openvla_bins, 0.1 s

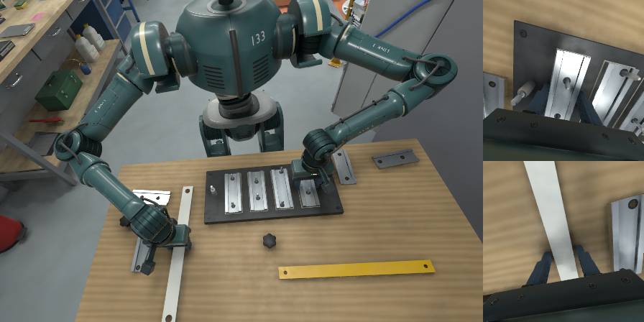R -187 253 684, 9 56 82, -100 6 7, 48. L 211 77 734, 10 56 82, -99 9 5, 51. Base. Camera 1601, -9 -56 -82

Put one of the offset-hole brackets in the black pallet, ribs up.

128 128 128 128 128 128 57 128 128 128 127 128 128 152 128 128 128
